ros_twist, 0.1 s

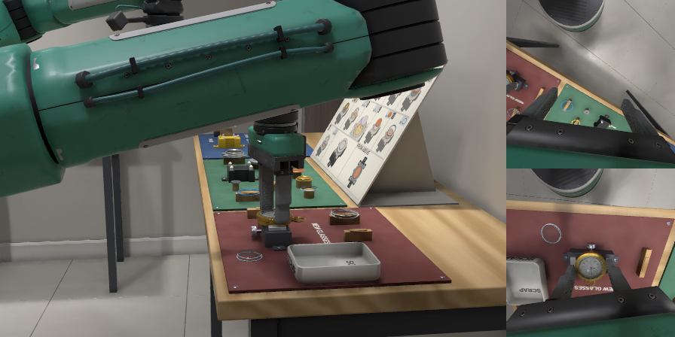R 557 -16 47, 0 0 -100, 17 99 0, 52. L 491 246 183, 0 0 -100, 0 100 0, 110. Camera 72 -802 329, 48 85 -23, 87 -49 0

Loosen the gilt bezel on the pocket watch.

right_twist: {linear: {x: 0.000, y: 0.000, z: 0.000}, angular: {x: 0.00, y: 0.00, z: 0.00}}
right_gripper: {position: 0.067}
left_twist: {linear: {x: 0.000, y: 0.000, z: 0.000}, angular: {x: 0.00, y: 0.00, z: 0.00}}
left_gripper: {position: 0.110}
